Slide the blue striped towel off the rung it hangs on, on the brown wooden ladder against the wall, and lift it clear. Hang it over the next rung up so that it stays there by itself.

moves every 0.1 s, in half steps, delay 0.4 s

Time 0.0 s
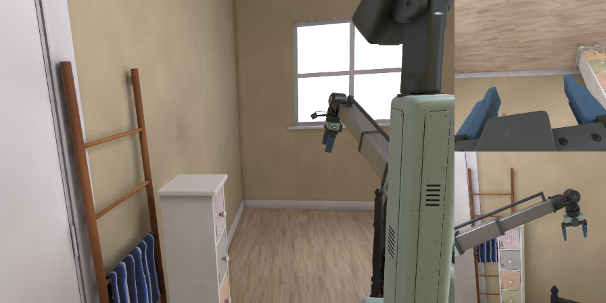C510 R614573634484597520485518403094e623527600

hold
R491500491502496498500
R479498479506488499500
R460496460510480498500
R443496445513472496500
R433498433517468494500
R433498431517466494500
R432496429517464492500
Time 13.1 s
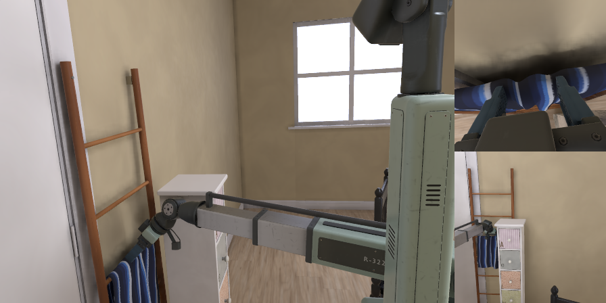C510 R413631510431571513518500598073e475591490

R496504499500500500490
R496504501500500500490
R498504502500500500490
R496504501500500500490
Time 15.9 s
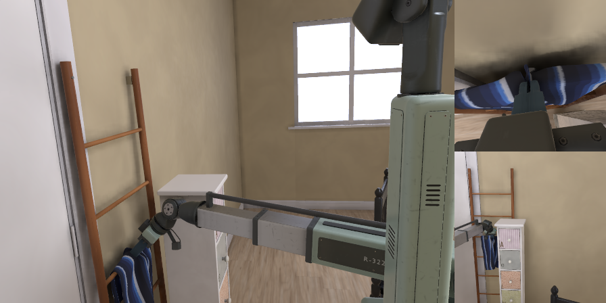C510 R413630510431571513519500598003e475590490

R542428492502500510500
R543420494502500514500
R548410491504500517500
R550404491503500519500
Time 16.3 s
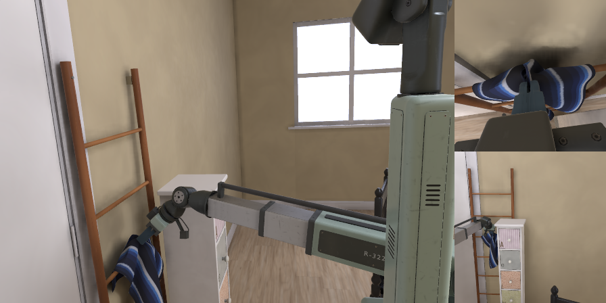C510 R422616508426566513518500598003e487580488

R552402492503500519500
R550402493503500519500
R548402491503500519500
R546398491503500519500
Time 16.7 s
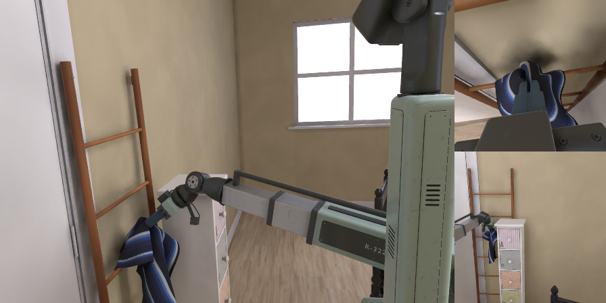C510 R430601507421560514518500598003e497572486

R542396492503500519500
R533394495503500521500
R523388497504500525500
R512386498504500527500
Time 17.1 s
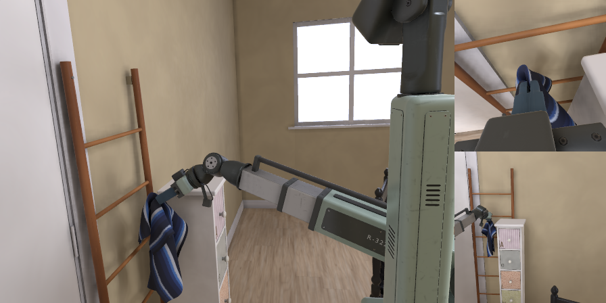C510 R441581505414548516518500598003e510560483

R502384500506500529500
R496384501506500529500
R490386502506500529500
R488398502504500527500
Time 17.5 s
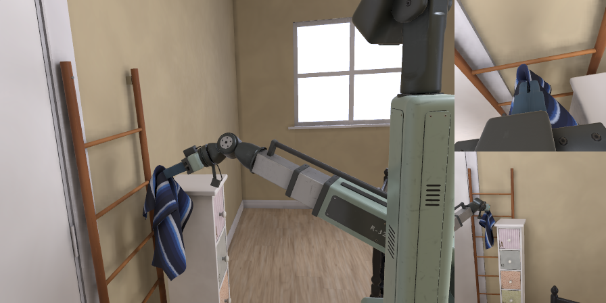C510 R448558504408535517518500598003e520548481

R490416502503500523500
R494444501504500517500
R498470502
hold
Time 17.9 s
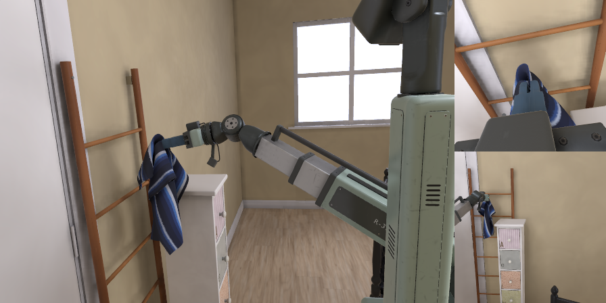C510 R448535504403516518518500598003e522537481

R500498500
hold
hold
hold
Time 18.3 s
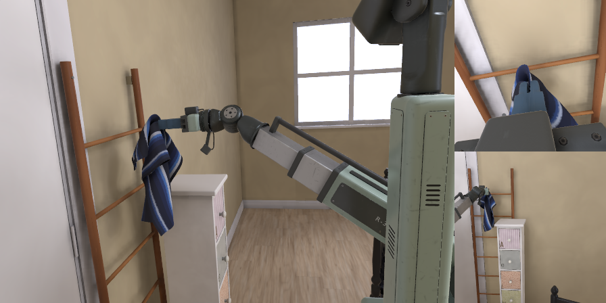C510 R446521504402504518518500598003e521531481

hold
hold
hold
hold
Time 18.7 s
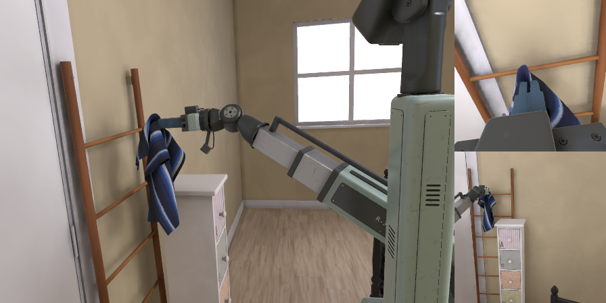C510 R446521504402503518518500598003e521531481

hold
hold
hold
hold
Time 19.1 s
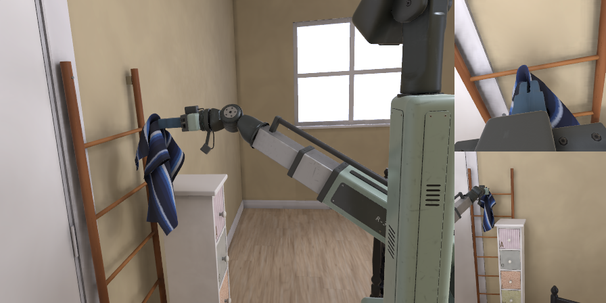C510 R446521504402504518518500598003e521531481

hold
hold
hold
hold
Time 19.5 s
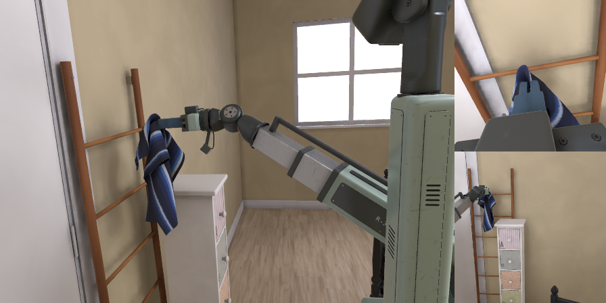C510 R446521504402504518518500598003e521531481

R477500505
R450500507
R424500511
R411502515
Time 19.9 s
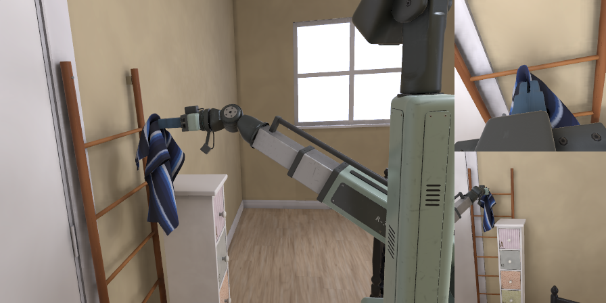C510 R446521504402504518518500598003e521531481

R400504518
R407510514
R430538512501502496500
R458568508499502492500
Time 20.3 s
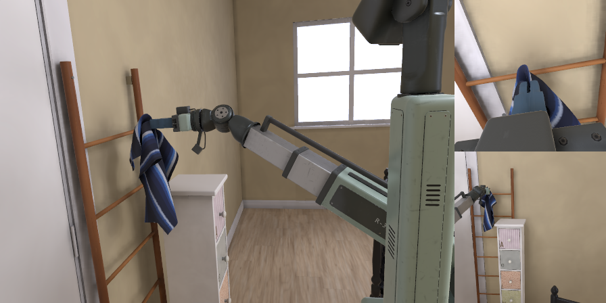C510 R435521506402503518518500598003e508530484

R473578504498500488500
R469578505496500483500
R465570507495500479500
R467562505494500473500
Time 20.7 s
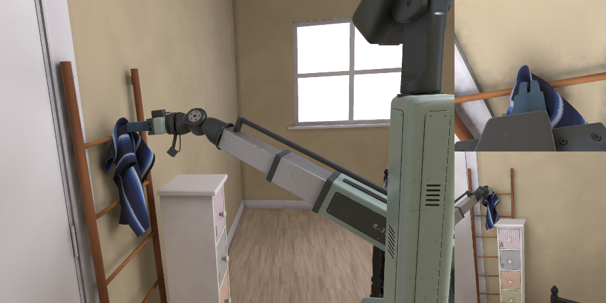C510 R419525509402505518518500598003e495532487

R479556505493500467500
R491556503493500463500
R498558502494500461500
R498564500494500461500
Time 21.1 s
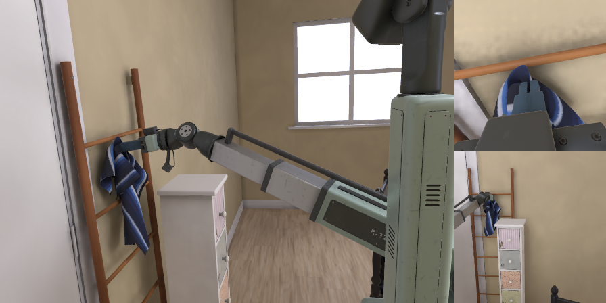C510 R412540510403515518519500598003e489540488

R498570500491500462500
R496576499491500462500
R494568501493500467500
R494558501496500473500
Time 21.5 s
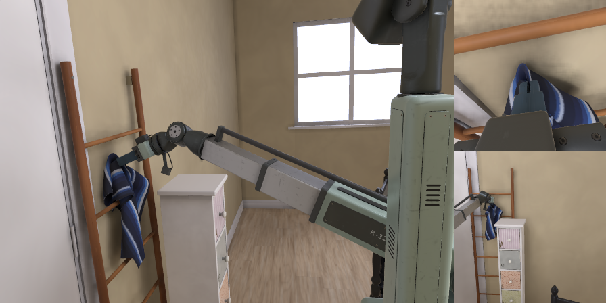C510 R409553511410540517519500598003e482538489

R492546501497500481500
R488538502498500490500
R486532502499500494500
R486530502
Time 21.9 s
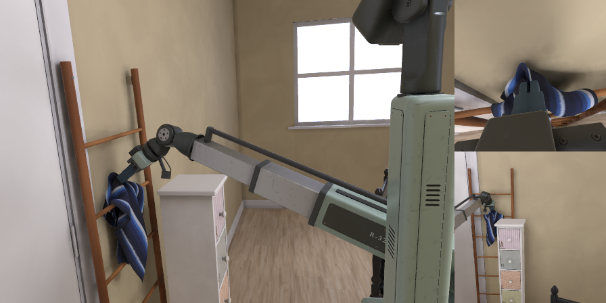C510 R409567511423562514519500598003e474539491

R490520502500500498500
hold
R496510501
hold
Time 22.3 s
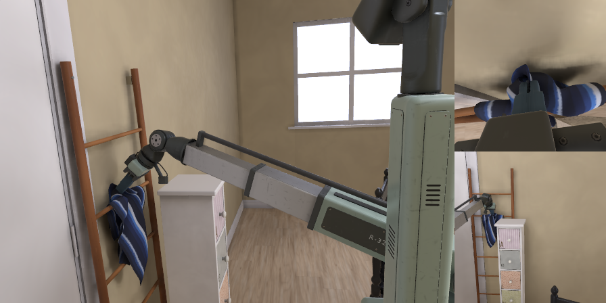C510 R407575511430570513519500598003e468543492

hold
hold
hold
hold
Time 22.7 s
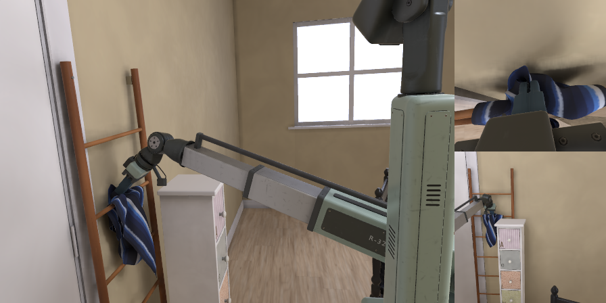C510 R406577511430570513519500598003e467544492

hold
hold
hold
hold
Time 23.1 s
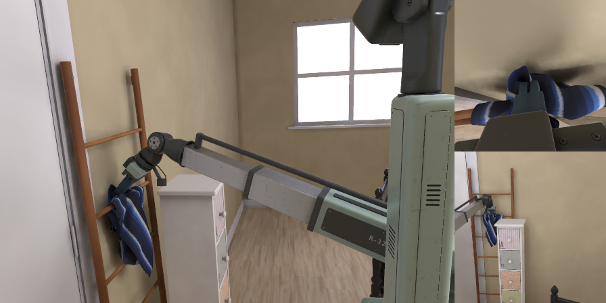C510 R406577511430570513519500598003e467544492

hold
hold
hold
hold
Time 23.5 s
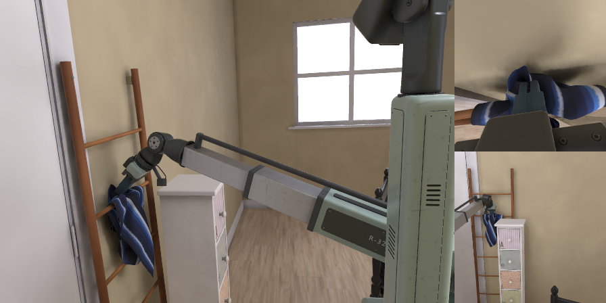C510 R406577511430570513519500598003e467544492

hold
hold
hold
hold
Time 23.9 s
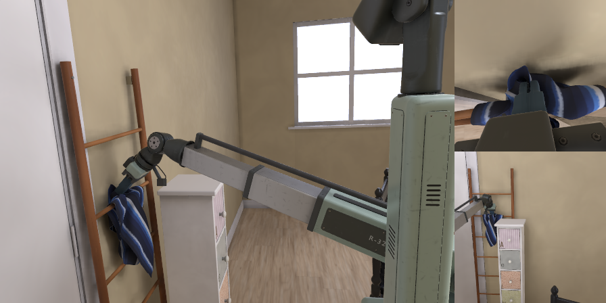C510 R406577511430570513519500598003e467544492

hold
hold
R500500500500500500500
hold
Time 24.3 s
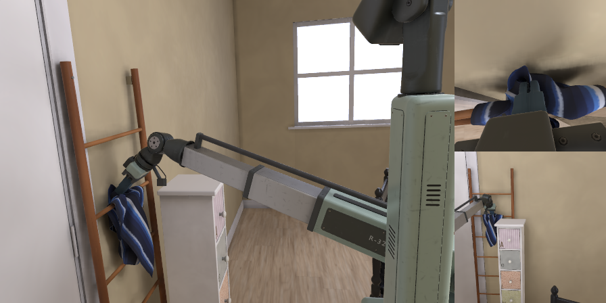C510 R406577511430570513519500598003e467544492

hold
hold
hold
R500500500
hold
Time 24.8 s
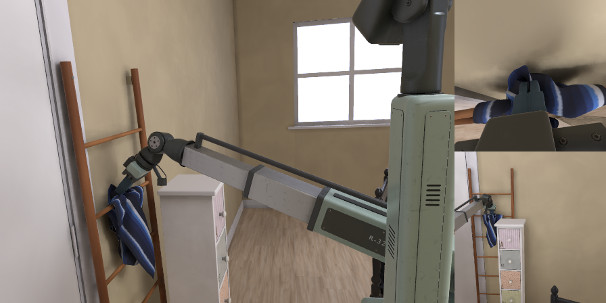C510 R406577511430570513519500598003e467544492

hold
hold
R500500500
hold
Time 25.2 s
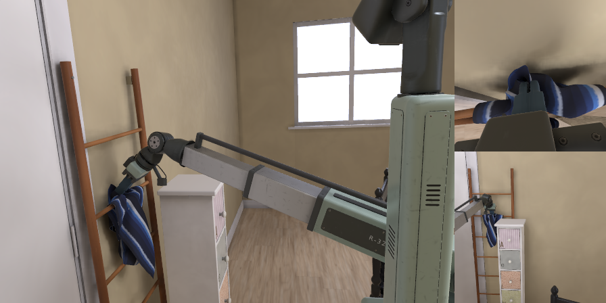C510 R406576511430570513519500598003e467544492

hold
hold
hold
R498502500500500500540
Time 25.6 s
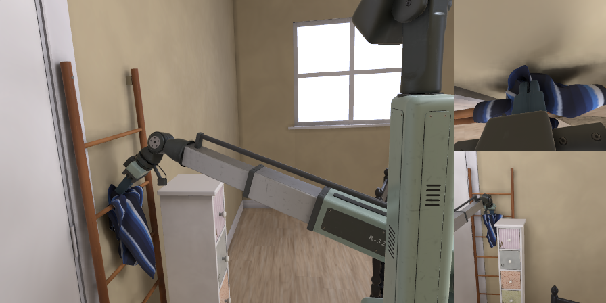C510 R406576511430570513519500598003e467544492

R498502500500500500540
R500502500500500500540
R500500500500500500540
R500500500500500500540
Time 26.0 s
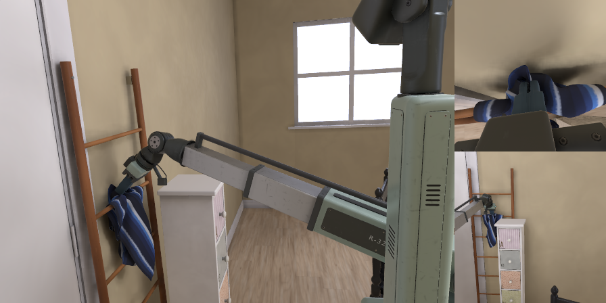C510 R406576511430570513519500598003e468543492

R500500500500500500540
R500500500500500500540
R500500500500500500540
R500500500500500500540
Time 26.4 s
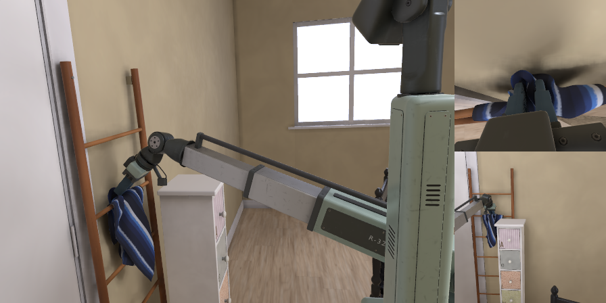C510 R406576511430570513519500598021e468544492

R500500500500500500537
hold
hold
hold
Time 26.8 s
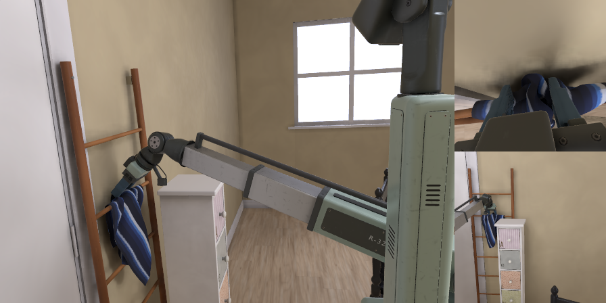C510 R406576511430570513519500598057e468544492

hold
R500496502500500498504
R502488502501498496500
R510476499
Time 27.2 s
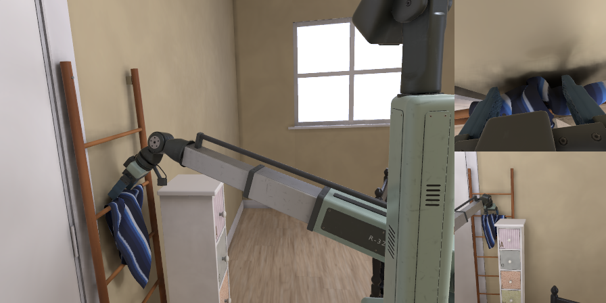C510 R406576511430570513519500598090e468544492

R527462496
R544454492
R556452488
R569456484
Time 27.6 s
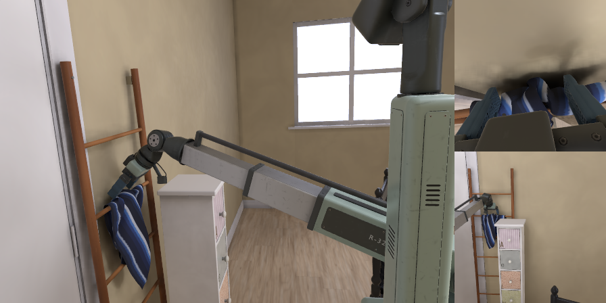C510 R406575511431571513518500598094e467542493

R586462478
R597470476
R603474475
R603476477
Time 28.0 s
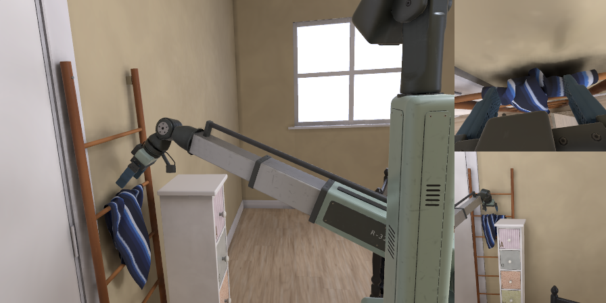C510 R416565509431571513518500598094e474535491

R599476476
R586480478
R563484483
R540490490
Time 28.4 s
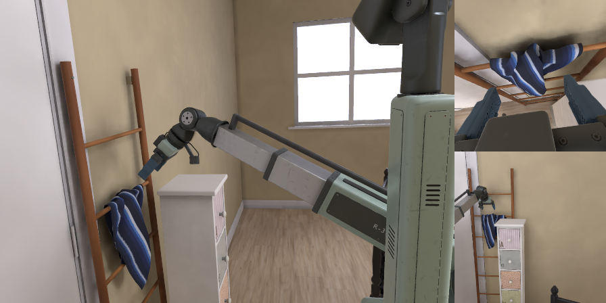C510 R436559504431571513518500598094e493529486

R517496496
hold
hold
hold
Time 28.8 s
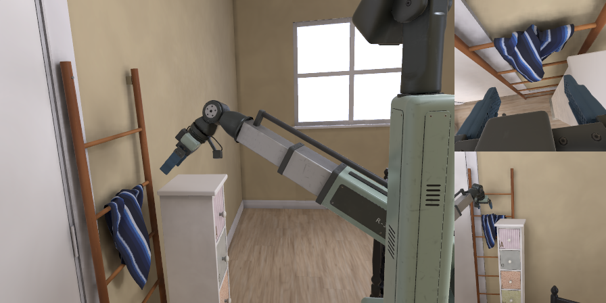C510 R452555500431571513518500598094e510526481

R500500498
hold
hold
hold
hold
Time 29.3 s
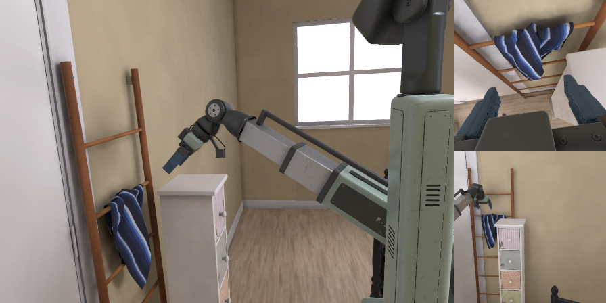C510 R453555500431571513518500598094e512526481

hold
hold
hold
hold
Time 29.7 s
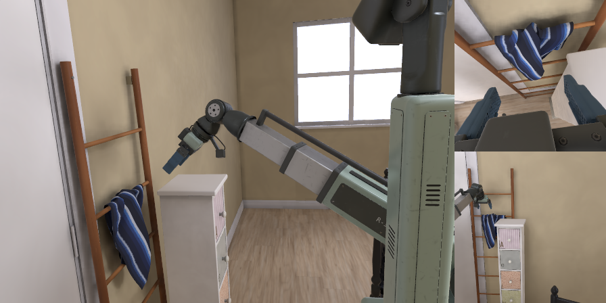C510 R454555500431571513518500598094e512526481

hold
hold
hold
hold
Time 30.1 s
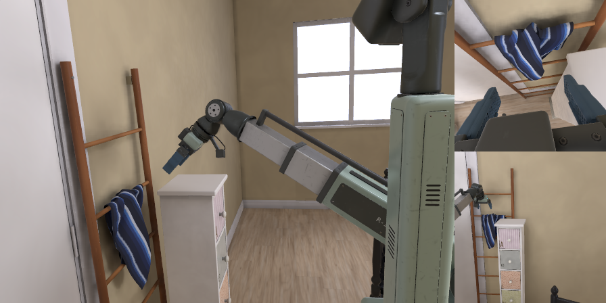C510 R454555500431571513518500598094e512526481

done
